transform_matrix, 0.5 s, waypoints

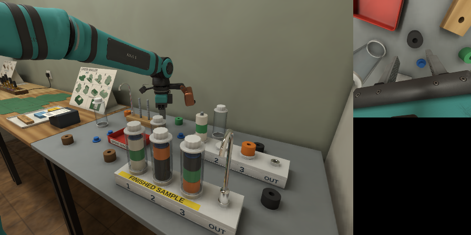R 703 -55 99, 0 -1 -100, 89 45 0, 58. Camera 83 -430 396, 83 41 -37, 44 -90 -1
matrix: -0.448 0.894 0.000 0.703 0.894 0.448 -0.007 -0.055 -0.006 -0.003 -1.000 0.099; gripper: 0.058

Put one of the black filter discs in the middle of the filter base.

matrix: -0.400 0.916 -0.001 0.706 0.916 0.400 0.002 -0.033 0.002 0.000 -1.000 0.051
